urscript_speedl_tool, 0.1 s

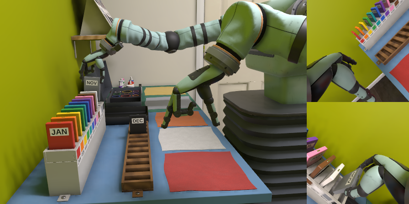R -222 141 885, -10 99 0, -99 -10 -4, 34, tips 12 6 104, 13 69 105, 5 37 53. L 66 163 463, 0 100 0, 100 0 5, 61, tips 13 11 103, 13 -89 104, 5 -37 62. Base. Camera 345, -1 25 97, 100 3 0

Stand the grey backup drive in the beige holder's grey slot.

speedl(in_tool([0.011, 0.009, 0.049, 0.00, 0.00, 0.00]), a=5) # right
rq_move(194) # right
set_thumb([0.000, 0.000, 0.000]) # right
set_index([0.000, 0.000, 0.000]) # right
set_middle([0.000, 0.000, 0.000]) # right
speedl(in_tool([0.000, 0.000, 0.000, 0.00, 0.00, 0.00]), a=5) # left
rq_move(62) # left
set_thumb([0.000, 0.000, 0.000]) # left
set_index([0.000, 0.000, 0.000]) # left
set_middle([0.000, 0.000, 0.000]) # left
set_base([0.000, 0.000, 0.00])
